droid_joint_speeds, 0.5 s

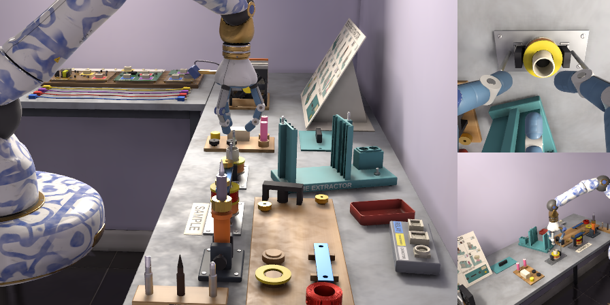R joints -20 42 40 81 -27 68 0, 429 380 129, -2 0 -100, 44 90 -1, 44, tips 0 -31 147, 26 15 147, -26 15 146. Torso joints 506. Camera 607 -996 525, -13 94 -31, 99 14 0

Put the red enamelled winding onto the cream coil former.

[0.86, -0.76, 0.13, 0.97, 0.13, -0.97, -0.47, 0.53, 0.000, -0.009, 0.000, 0.005, 0.004, 0.000, -0.006, 0.004, 0.000, 0.000]
